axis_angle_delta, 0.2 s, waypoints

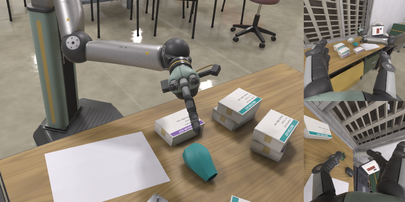R 591 -700 224, 32 -93 -19, -29 -29 91, 64, tips 0 -42 145, 23 101 130, 0 40 147, -23 101 130. L 528 27 368, 19 -98 -7, -98 -18 -5, 126, tips 0 76 145, 23 -74 147, 0 -74 147, -23 -74 147. Camera 577 -1246 646, -12 80 -59, 98 20 7

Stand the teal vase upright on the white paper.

right position: 0.8 -0.1 -2.3; rotation: 0.87 -0.31 -0.38 14.4; gripper: 6.4; thumb: 0.0 0.0 0.0; index: 0.0 0.2 -0.1; middle: 0.0 0.0 0.0; ring: 0.0 0.2 -0.1
left position: 0.0 0.0 0.0; rotation: -0.57 -0.54 -0.62 0.1
